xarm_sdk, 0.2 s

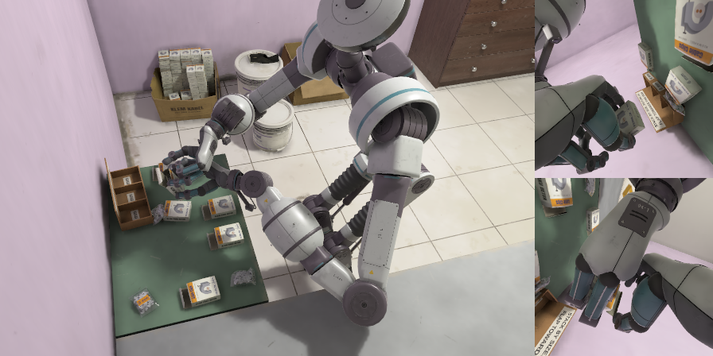R 688 31 1039, 96 -1 -26, 2 100 3, 44, tips 21 14 150, 22 102 151, 8 54 93. L 669 28 973, 99 0 -17, 0 100 0, 62, tips 21 -16 153, 30 -98 154, 6 -98 155. Base. Camera 727 979 2036, -23 -63 -74, -95 31 3
right.set_servo_cartesian([688.0, 30.6, 1039.4, 173.6, 74.7, 172.9])
right.set_gripper_position(313)
right.move_thumb(20.8, 14.2, 150.1)
right.move_index(21.5, 102.4, 151.3)
right.move_middle(8.5, 54.4, 92.8)
left.set_servo_cartesian([669.4, 28.4, 972.8, -179.5, 80.5, -179.7])
left.set_gripper_position(444)
left.move_thumb(21.0, -15.6, 153.0)
left.move_index(29.8, -97.8, 154.3)
left.move_middle(6.0, -98.4, 154.6)
base.move(0.0, 0.0, 0.0)

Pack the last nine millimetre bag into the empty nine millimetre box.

right.set_servo_cartesian([670.8, 18.5, 1057.9, 173.7, 74.8, 172.9])
right.set_gripper_position(311)
right.move_thumb(20.8, 13.9, 150.1)
right.move_index(21.7, 102.3, 151.1)
right.move_middle(8.5, 54.4, 92.7)
left.set_servo_cartesian([669.2, 28.6, 972.9, -179.5, 80.5, -179.7])
left.set_gripper_position(339)
left.move_thumb(21.0, -28.9, 151.9)
left.move_index(30.1, -89.0, 153.6)
left.move_middle(5.6, -93.8, 153.3)
base.move(0.1, 0.0, 0.0)
